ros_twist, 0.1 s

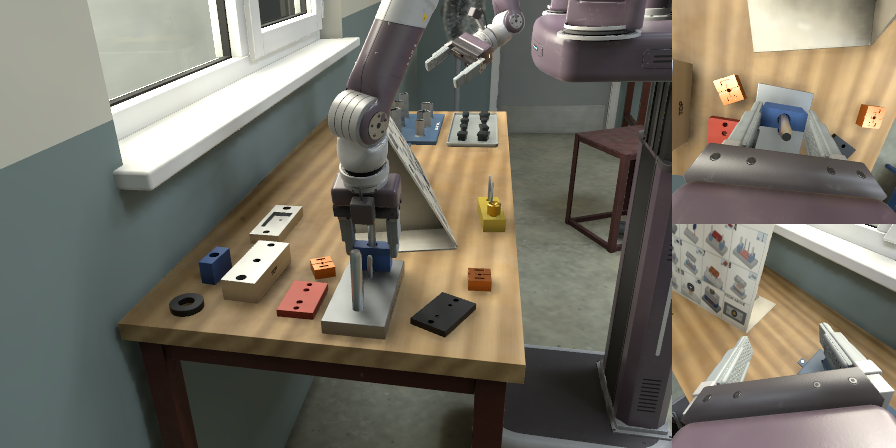R 349 -222 201, 68 59 -44, 73 -62 30, 94. L 397 491 65, 0 -26 -97, -100 -1 0, 58. Base. Camera 230 1283 471, 25 -88 -41, -97 -25 -6

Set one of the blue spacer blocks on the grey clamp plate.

right_twist: {linear: {x: 0.000, y: 0.000, z: 0.000}, angular: {x: 0.00, y: 0.00, z: 0.00}}
right_gripper: {position: 0.094}
left_twist: {linear: {x: -0.002, y: 0.000, z: -0.014}, angular: {x: 0.00, y: 0.00, z: 0.00}}
left_gripper: {position: 0.047}
cmd_vel: {linear: {x: 0.000, y: 0.000}, angular: {z: 0.00}}
